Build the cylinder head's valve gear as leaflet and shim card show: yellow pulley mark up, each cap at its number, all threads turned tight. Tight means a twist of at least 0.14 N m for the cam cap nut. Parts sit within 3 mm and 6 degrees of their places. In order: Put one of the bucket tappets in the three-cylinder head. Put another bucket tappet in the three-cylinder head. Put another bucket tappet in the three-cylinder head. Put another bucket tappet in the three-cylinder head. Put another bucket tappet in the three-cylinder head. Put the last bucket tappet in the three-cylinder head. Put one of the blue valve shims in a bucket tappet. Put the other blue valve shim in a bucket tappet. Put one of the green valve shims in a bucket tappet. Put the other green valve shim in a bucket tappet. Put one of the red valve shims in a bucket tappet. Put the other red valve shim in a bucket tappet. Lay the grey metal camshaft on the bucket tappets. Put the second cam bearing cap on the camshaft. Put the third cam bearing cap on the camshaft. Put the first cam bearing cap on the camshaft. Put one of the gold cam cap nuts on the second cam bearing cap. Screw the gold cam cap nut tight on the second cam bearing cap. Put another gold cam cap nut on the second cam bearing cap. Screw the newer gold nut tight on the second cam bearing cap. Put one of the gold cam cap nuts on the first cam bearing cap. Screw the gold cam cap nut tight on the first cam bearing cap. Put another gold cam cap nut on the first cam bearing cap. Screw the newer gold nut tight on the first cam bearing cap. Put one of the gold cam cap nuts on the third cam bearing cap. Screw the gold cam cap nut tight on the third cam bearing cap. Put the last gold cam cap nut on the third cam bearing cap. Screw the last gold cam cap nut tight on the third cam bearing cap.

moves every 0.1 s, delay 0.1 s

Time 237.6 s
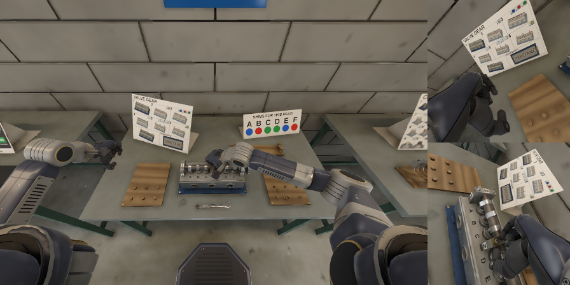C549 R500649339500600500427500569010t518530607i517565608m506543574r490540566l478539560e594599293 L399625333500600500502500400020t517478606i517428608m506457574r490460566l478461560e382594234 E500549

R481499490
R486499479
R497499474t505500500e505504493
R511499487t506501499
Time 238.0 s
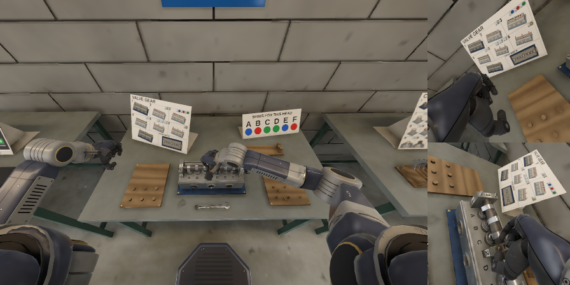C549 R494649335500600500427500568010t515529607i517565608m506543574r490540566l478539560e588600294 L399625333500600500502500400020t517478606i517428608m506457574r490460566l478461560e381594233 E500549

R521499508t501500500
R515500519
R505501525
R489500509
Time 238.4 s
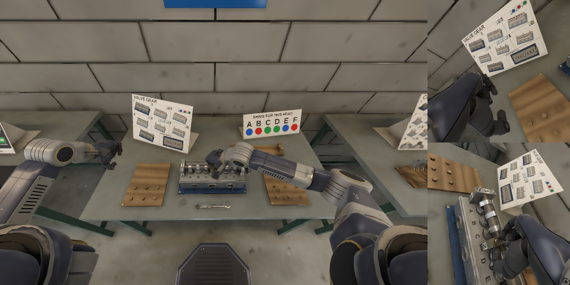C549 R500649339500600500427500569010t518529607i517565608m506543574r490540566l478539560e594599293 L399625333500600500502500400020t517478606i517428608m506457574r490460566l478461560e382594234 E500549

R481499491
R486499479e494504501
R498498476t503502498
R513500489
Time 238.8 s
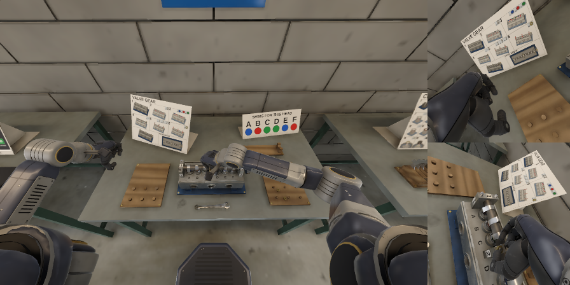C549 R494649335500600500427500568011t517528607i517565608m506543574r490540566l478539560e589600295 L399625333500600500502500400020t517478606i517428608m506457574r490460566l478461560e381594233 E500549

R521500508
R515500519
R506500526
R498499520i499501500
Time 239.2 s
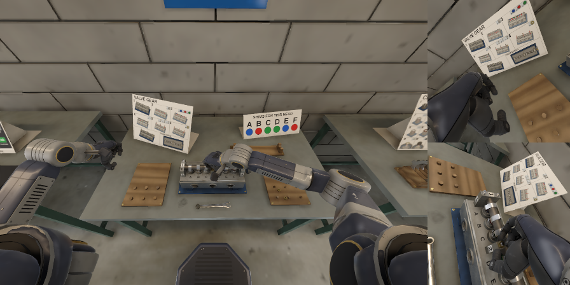C549 R499649337500600499426500567009t518529606i519563607m506543574r490540566l478539560e594600294 L400625334500600501502501400020t517478606i517428608m506457574r490460566l478461560e383594234 E500549

R484500494
R487499486t500501500e493502504
R499498490
R508500497
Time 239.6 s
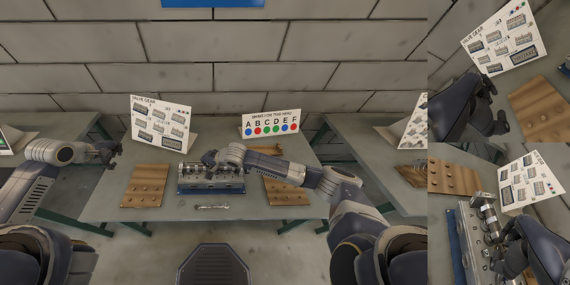C549 R494649336500600500427500568010t517529606i518565608m506543574r490540566l478539560e588599295 L399625333500600500502500400020t517478606i517428608m506457574r490460566l478461560e381594233 E500549

hold
hold
hold
hold
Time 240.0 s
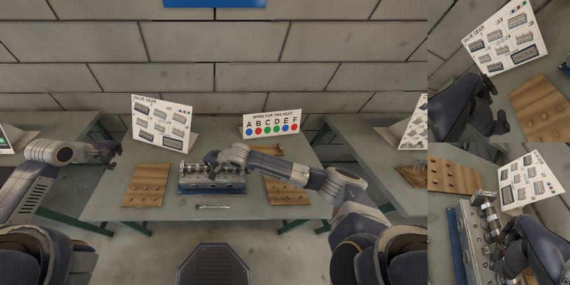C549 R497649337500600500427500569010t517529606i518565608m506543574r490540566l478539560e591599294 L399625333500600500502500400020t517478606i517428608m506457574r490460566l478461560e382594233 E500549

R501499499500497500500
R500498499500494500500
R501499499500491500500
R501500499500489500500
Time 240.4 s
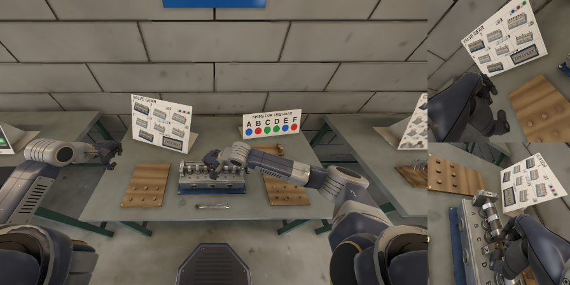C549 R497649337500600500423500564010t517529606i518565608m506543574r490540566l478539560e592598294 L399625333500600500502500400020t517478606i517428608m506457574r490460566l478461560e382594233 E500549

R501500499500491500500
R501501499500495500500
R501501499500498501500
R500500499500499501500
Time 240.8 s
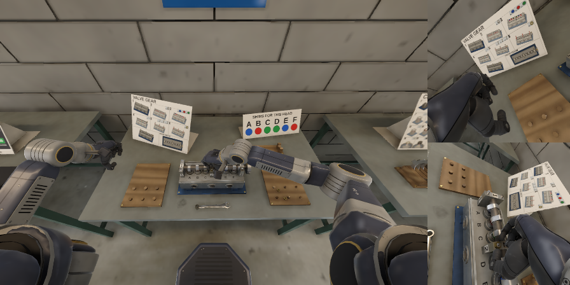C549 R497649337500600500416500555010t517529606i518565608m506543574r490540566l478539560e592596295 L399625333500600500502500400020t517478606i517428608m506457574r490460566l478461560e382594233 E500549

hold
R501499499
Rt500504500i500496500
Rt500505500i500495500
Ri500495500
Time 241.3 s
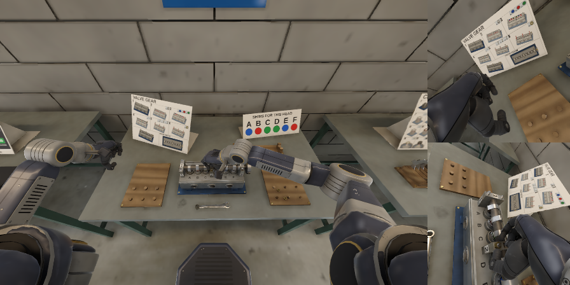C549 R497649337500600500416500555009t517530606i518564608m506543574r490540566l478539560e593596295 L399625333500600500502500400020t517478606i517428608m506457574r490460566l478461560e382594233 E500549

Ri501495500
Rt500502500i501495500
Rt500497500i500499500
Rt501506496i501493495m500500499r500500499l501500499
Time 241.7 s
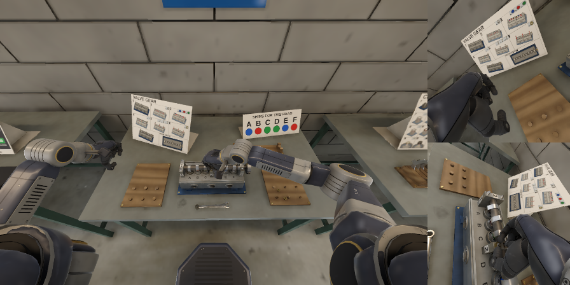C549 R497649337500600500416500555002t517534607i519558608m506543574r490540566l478539560e593596295 L399625333500600500502500400020t517478606i517428608m506457574r490460566l478461560e382594233 E500549

Rt501510494i502490493m500500497r500500497l501500497
R501500499500501500500t501509496i502491495
R502500499500508500500t501510495i502489494m500500497r500500497l500500497
R502500498500515500500t501511495m500500497r500500497l500501498
R502501498500518500500t502512494i503488493m500500497e495511496
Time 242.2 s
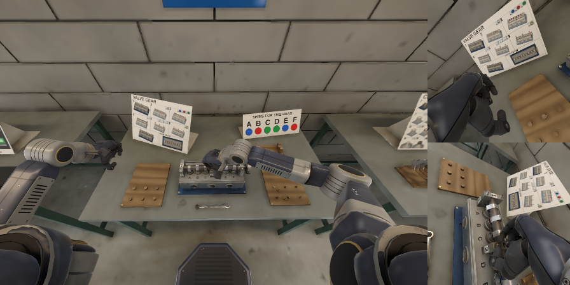C549 R497649337500600500419500559002t517534606i518558608m507543571r490540563l479539556e592597295 L399625333500600500502500400020t517478606i517428608m506457574r490460566l478461560e382594233 E500549

R502501499500519500500i503487493m500500497r500501498l500501499
R501501498500519500500
R501501498500519500500t503513493i498487492m500501499l500501499
R502502499500519499500i503485491m500501499r499501499
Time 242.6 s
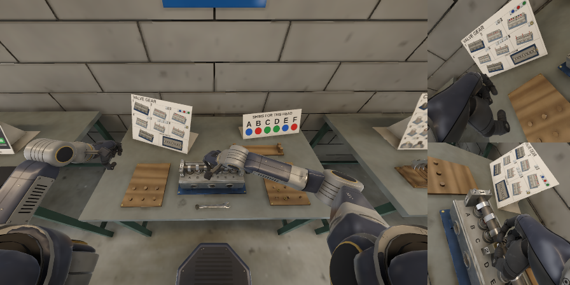C549 R497649337499600500438500579001t515534606i519558608m507543567r490541560l479540555e589602293 L399625333500600500502500400020t517478606i517428608m506457574r490460566l478461560e381594233 E500549

R502502499500519499500t506514492i503484490r499501498l500500499
R502502499500519500500t507515491i504483489m500500499
R502503499500519500500e485508501
R502503499500520500500t508517490i503482488l501500499
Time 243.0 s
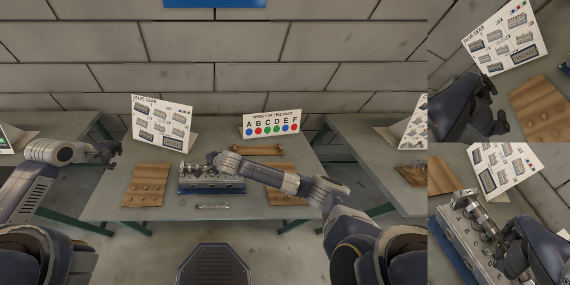C549 R497649337500600500462500592002t513534606i519558609m507544566r490542559l478541554e584608292 L399625333500600500502500400020t517478606i517428608m506457574r490460566l478461560e382594233 E500549

R503503499500519499500
R503503499500512499500
Rt508519489i504481487m500500499r500501499
hold
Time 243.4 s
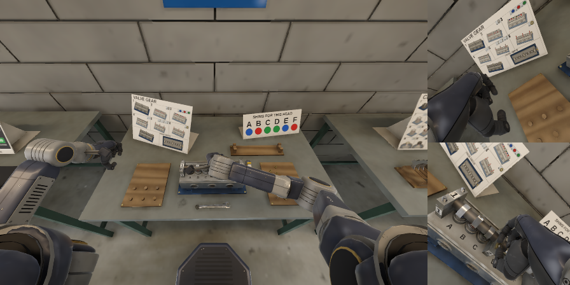C549 R497649337500600501485499599003t514534607i519558609m507544566r490542558l479541553e578610293 L399625333500600500502500400020t517478606i517428608m506457574r490460566l478461560e382594233 E500549

Rt508520488i504480486m500500499l500501499
Rt507516491i503484490
Rt502506497i501494497l500499500
Rt500499500i500501500m500500501l500499501
Rt500497500i500502500
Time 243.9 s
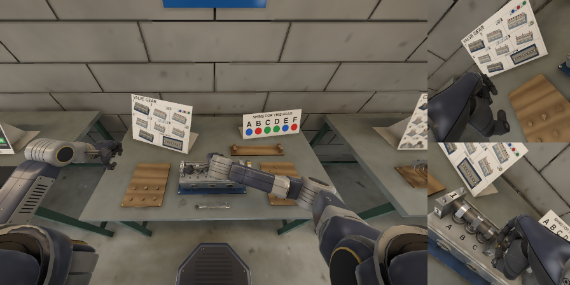C549 R497649337500600501485499599003t514534607i519558609m507544565r490543557l478541552e578610293 L399625333500600500502500400020t517478606i517428608m506457574r490460566l478461560e382594233 E500549

Rt499496500i499504500
Rt499495502i499505500
Rt502497500i499507500m500499504r500498503l501500502
Rt503499500i499506500m500500506r500499503l500500502
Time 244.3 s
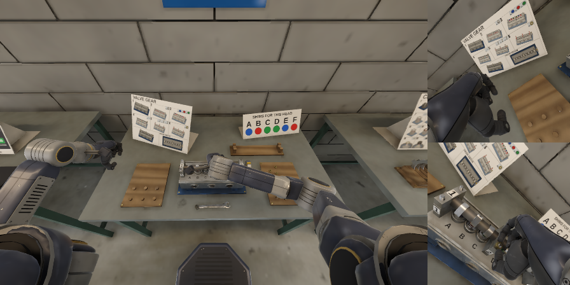C549 R497650337500600500486500599008t513530607i518561608m507544566r490543558l478541553e578610292 L399625333500600500502500400020t517478606i517428608m506457574r490460566l478461560e382594233 E500549

R501498499t503500499i499505500m500500506l501498503
R501491499m500500504r500500502l501498503
R503483500t501500500i499500500m500500503r500500502l501499503
R510480501500499500500i500497500r500500502e508491504
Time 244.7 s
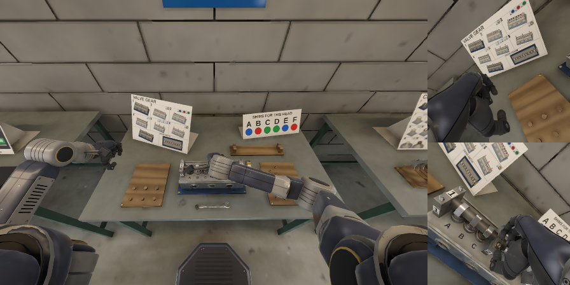C549 R497648337500600500486500599012t516528606i517568608m507544572r490541561l479539556e578610293 L399625333500600500502500400020t517478606i517428608m506457574r490460566l478461560e382594233 E500549

R520482502500498500500r500500502l500500502e517491499
R533489503500496500500r500500502e529495488
R544495505500495500500r500500502e538497478
R550497507500494500500e541495471
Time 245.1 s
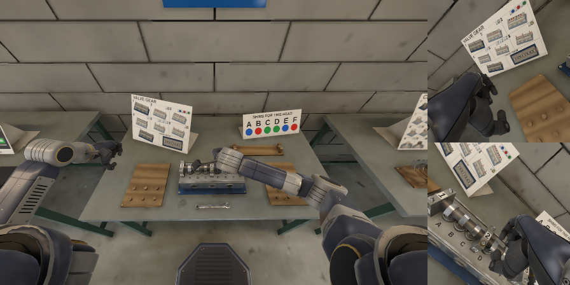C549 R506641338500600500482500598011t517528607i517565608m507544574r490541564l479539559e585607291 L399625333500600500502500400020t517478606i517428608m506457574r490460566l478461560e382594233 E500549

R552497507500494500500r500499501e540492468
R553499507499494500500r500499501e537490467
R553501507499494500500e533489466
R552505507500494500500e529488466
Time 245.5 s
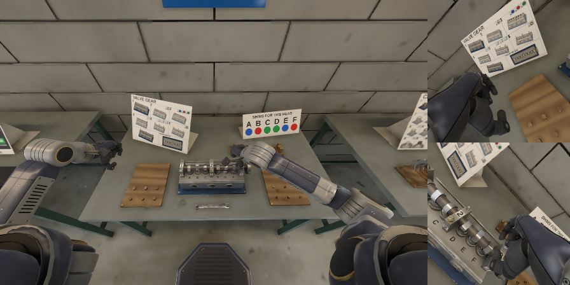C549 R527641342500600500473500596011t517529607i517565608m507544574r490541565l478539559e602604278 L399625333500600500502500400020t517478606i517428608m506457574r490460566l478461560e381594233 E500549

R551509507500493500500e525488468
R551514507500494500500e519490471
R550518507500495500500e515491474
R547523506500495500500e510494479
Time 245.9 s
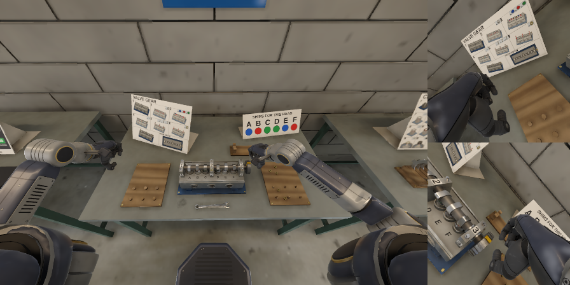C549 R550645345500600500464500593011t517529607i517565608m507544574r490540566l478539559e613599264 L399625333500600500502500400020t517478606i517428608m506457574r490460566l478461560e381594233 E500549

R545526506500495500500e507496484
R543528506500495500500e504498489
R543530505501495500500e501500493
R543530505501495500500
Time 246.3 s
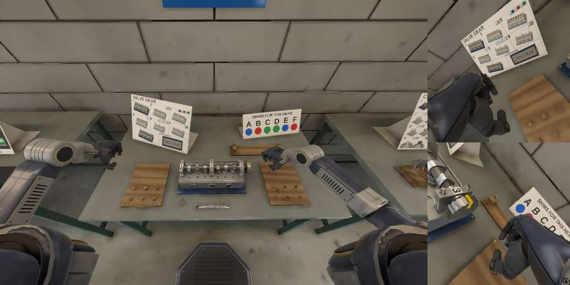C549 R570656349500600499457500590011t517528607i517565608m507544574r490540566l478539559e617597256 L399625333500600500502500400020t517478606i517428608m506457574r490460566l478461560e381594233 E500549

R540530505500495500500
R531529504500496500500
R521528502500497499500
R510525500
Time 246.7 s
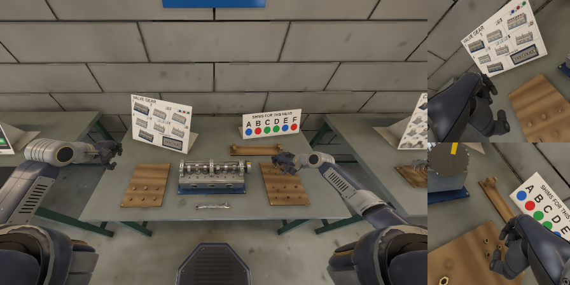C549 R587669351499600500452500587011t517528607i517565608m507544574r490540566l478539559e615600256 L399625333500600500502500400020t517478606i517428608m506457574r490460566l478461560e381594233 E500549

R504519500
R501511499
hold
hold
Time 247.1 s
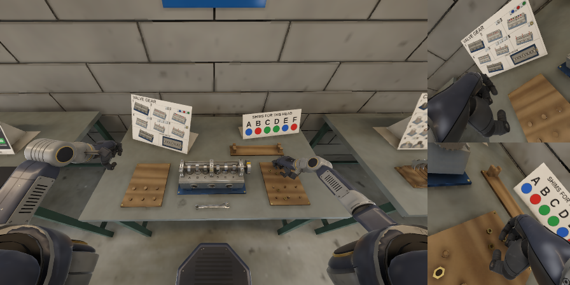C549 R590678351500600499450501587011t517528607i517565608m507544574r490540566l478539559e612604257 L399625333500600500502500400020t517478606i517428608m506457574r490460566l478461560e381594233 E500549

hold
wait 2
R499499500
R498499500
hold
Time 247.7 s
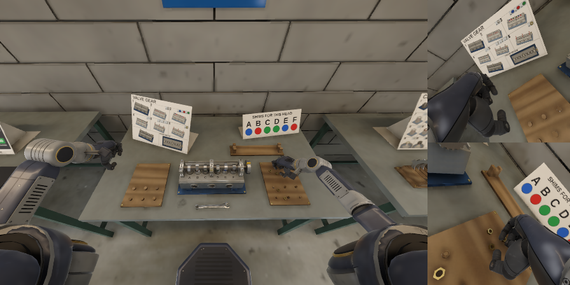C549 R589678352500600500450501587011t517528607i517565608m507544574r490540566l478539559e611604257 L399625333500600500502500400020t517478606i517428608m506457574r490460566l478461560e381594233 E500549

hold
hold
R500506498501499501500
R500513498e496505501
R500515499
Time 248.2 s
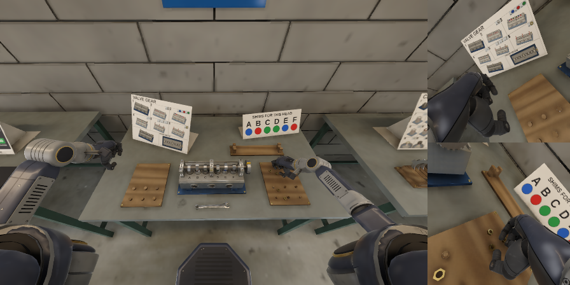C549 R589679352500600500450500586011t517528607i517565608m507544574r490540566l478539559e611605257 L399625333500600500502500400020t517478606i517428608m506457574r490460566l478461560e381594233 E500549

R500513499
R499507499
R500502499
hold
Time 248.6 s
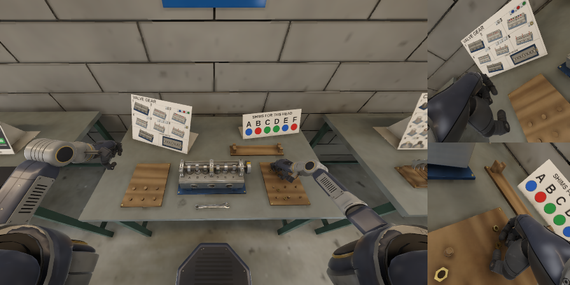C549 R589684351499600500450499586011t517528607i518565608m507544574r490540566l478539559e609607258 L399625333500600500502500400020t517478606i517428608m506457574r490460566l478461560e381594233 E500549

Rt501500500
Rt501504500i501496500
Rt501505500i501495500
hold
Ri500496500
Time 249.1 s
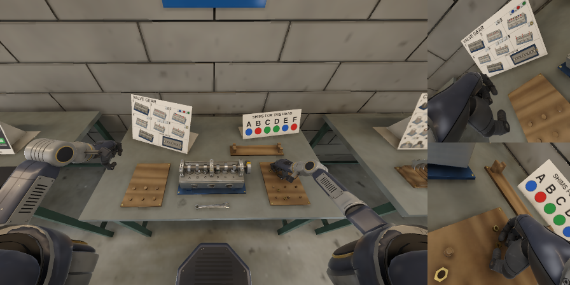C549 R589684352499600500450499586007t518531606i518562607m507544574r490540566l478539559e609607258 L399625333500600500502500400020t517478606i517428608m506457574r490460566l478461560e381594233 E500549

Rt500502500i500496500
R500500499i500496501
Rt500499499i500499499
Rt500502498i500498498m500500498r500500498l500501499
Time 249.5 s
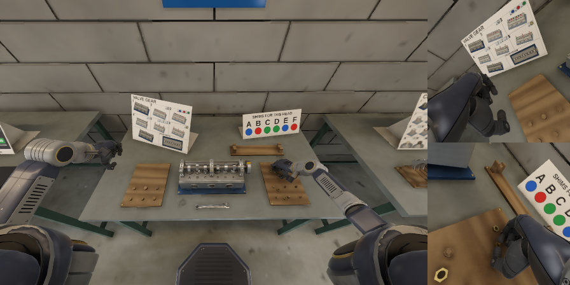C549 R589684352499600500450499586003t518533607i518558608m507544574r490540566l478539559e609607258 L399625333500600500502500400020t517478606i517428608m506457574r490460566l478461560e381594233 E500549

Rt500505497i501496497m500500497r500500497l501501497
Rm500500497r500500497
R500499499t501505498i501494498m500500497r500500497l501501497
R500494499m500500497r500500497
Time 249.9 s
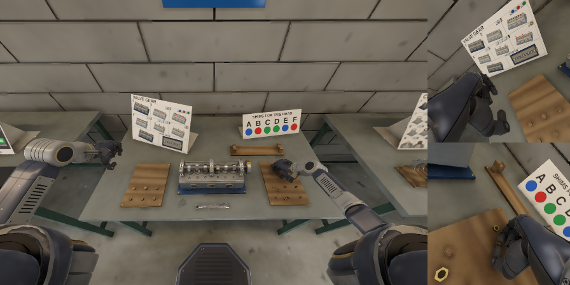C549 R589685351499600500450499586002t518534605i519558607m507544571r490540563l479540556e609607258 L399625333500600500502500400020t517478606i517428608m506457574r490460566l478461560e381594233 E500549

R500489499m500500497r500500497l500500498
R498483499t500506498m500500497r500500497l500500498
R495477499
R485472499m500500497r500501497l500501498e510486499
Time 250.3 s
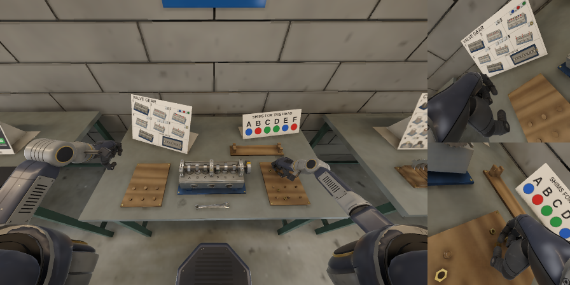C549 R588679351500600500450499586002t518534606i518558608m507544567r490540559l479540553e611605257 L399625333500600500502500400020t517478606i517428608m506457574r490460566l478461560e381594233 E500549

R475468499500499500500e511484502
R467466499500498500500m500500497l500501498e509485505
R463466499e506487508
R461466499500499500500m500501498r500501499e505487512
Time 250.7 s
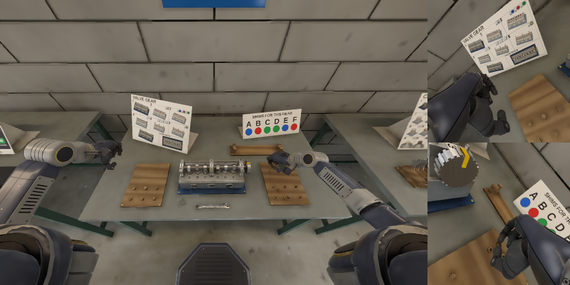C549 R577665351500600501448499586002t518534606i518558608m507544564r490541557l478541551e615599257 L399625333500600500502500400020t517478606i517428608m506457574r490460566l478461560e381594233 E500549

R460466499500498500500e503488515
R461466499e501489518
R461466499500498501500e499489520
R464468498e498490520
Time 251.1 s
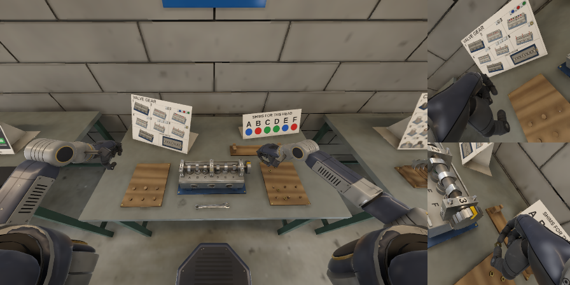C549 R560650351500600501446499584002t518534606i518558608m507545562r490542556l478541551e617594263 L399625333500600500502500400020t517478606i517428608m506457574r490460566l478461560e381594233 E500549

R467472498500499500500e496491521
R472480499e495493520
R475488499
R469494499500499501500
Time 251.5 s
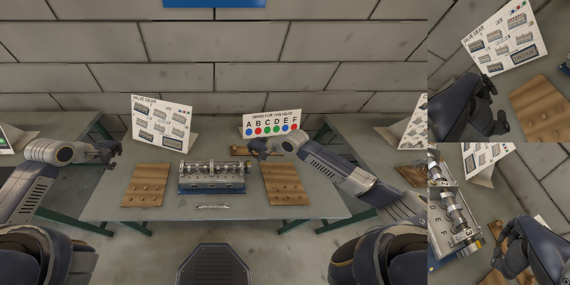C549 R546640351500600501445500584002t518534606i518558608m507545562r490542556l478541551e615590271 L399625333500600500502500400020t517478606i517428608m506457574r490460566l478461560e381594233 E500549

R459497499500498501500
R453498499500498500500
R450498498500498500500e475501534
R449499498500498500500e472499534
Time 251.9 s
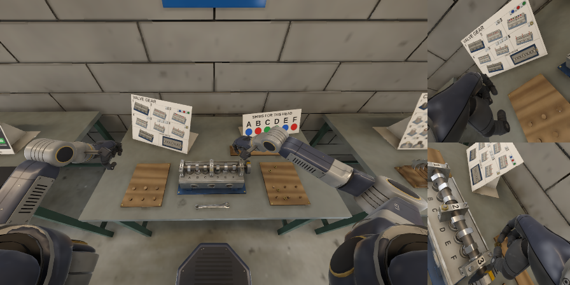C549 R527639350500600500443500582002t518534606i518558608m507545562r490542556l478541551e608591282 L399625333500600500502500400020t517478606i517428608m506457574r490460566l478461560e381594233 E500549

R449498498500498500500e469500532
R452498498500498500500e467501529
R457500499501498500500e468502525
R467506499e475504516
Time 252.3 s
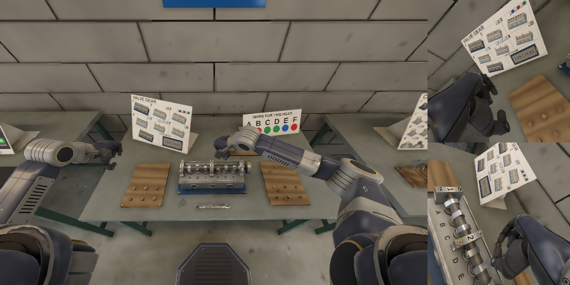C549 R506638350500600500441500580002t518534606i518558608m507545562r490542556l478541551e595591296 L399625333500600500502500400020t517478606i517428608m506457574r490460566l478461560e382594233 E500549

R479513499
R490517498
R498516498500499500500
R501510499
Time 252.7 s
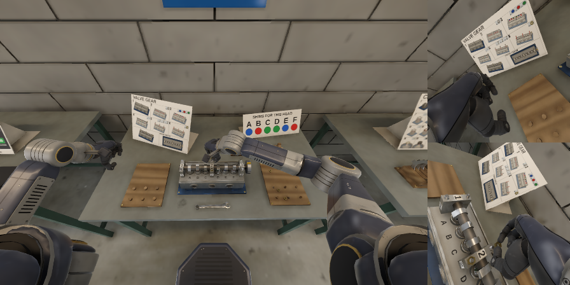C549 R497644350500600500440500580002t518534606i518558608m507545562r490542556l478541551e587594300 L399625333500600500502500400020t517478606i517428608m506457574r490460566l478461560e382594233 E500549

hold
hold
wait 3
R502499499
hold
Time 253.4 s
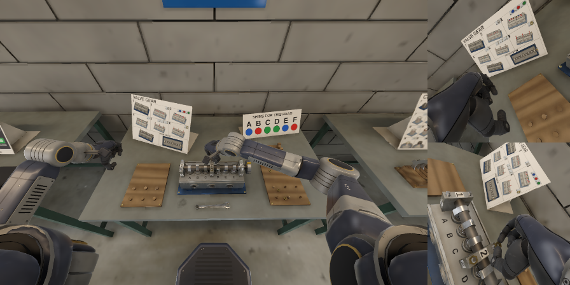C549 R497646350500600500439500580002t518534606i518558608m507545562r490542556l478541551e587595299 L399625333500600500502500400020t517478606i517428608m506457574r490460566l478461560e382594233 E500549

hold
hold
R501503498
R501506498
R501508498
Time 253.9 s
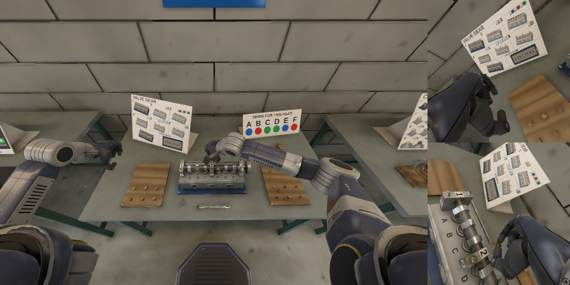C549 R497646350500600500439500580002t518534606i518558608m507545562r490542556l478541551e587596299 L399625333500600500502500400020t517478606i517428608m506457574r490460566l478461560e382594233 E500549

R501507498
R501504499
hold
hold
